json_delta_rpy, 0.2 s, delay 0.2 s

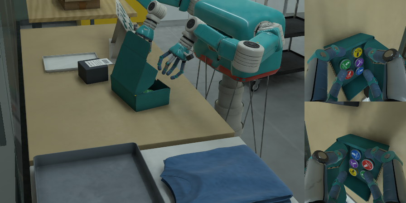R 479 -112 955, 55 12 -83, -69 62 -37, 48, tips 0 -30 124, 31 0 123, 0 31 123, -31 0 123. L 467 149 957, 56 -7 -83, 68 61 41, 48, tips 0 31 123, 31 0 123, 0 -31 123, -31 0 123. Base. Camera 1276 1531 1629, -42 -79 -45, -89 46 2

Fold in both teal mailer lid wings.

{"right": {"position": {"x": 15.8, "y": 4.1, "z": 2.4}, "rotation": {"roll": -0.1, "pitch": 0.7, "yaw": 0.0}, "grip": 0.39}, "left": {"position": {"x": 16.0, "y": -2.8, "z": 1.7}, "rotation": {"roll": -0.1, "pitch": 0.6, "yaw": 0.1}, "grip": 0.39}}
